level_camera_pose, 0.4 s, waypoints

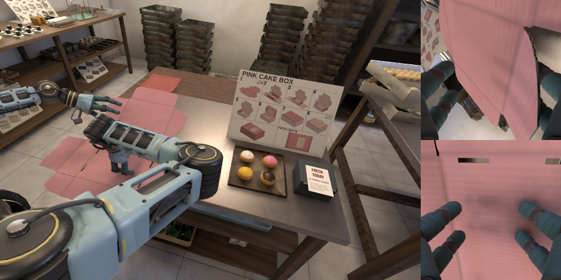R -243 565 501, 9 94 34, -23 35 -91, 58, tips 19 -38 131, 19 36 130, -19 35 130, -19 -38 131. L -357 493 706, 85 47 24, -52 74 43, 75, tips 19 46 131, 19 -45 131, -19 -45 131, -19 47 132. Base. Camera 1447, 5 66 75, 100 -8 0
R439641375509594534477535409058t500500500i500500500m500500500r500500500 L411623426585547524448574543075t500500500i500500500m500500500r500500500 B500500500

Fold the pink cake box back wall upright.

R440643376509593536477537410062i500504502m500506502 L408618418587547513459556572074t500500499r500497499
